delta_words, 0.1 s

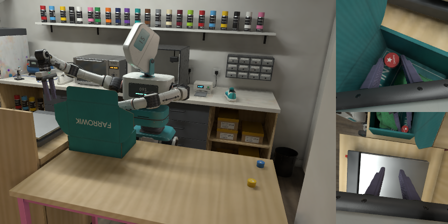R -690 465 1588, 14 99 -4, -26 0 -97, 40. L -502 717 1491, -55 81 -22, -36 1 93, 48. Base. Camera 747, 1 32 95, 100 -4 0

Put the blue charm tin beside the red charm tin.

R right 0 L right 3 up 12 away 1 B500500500
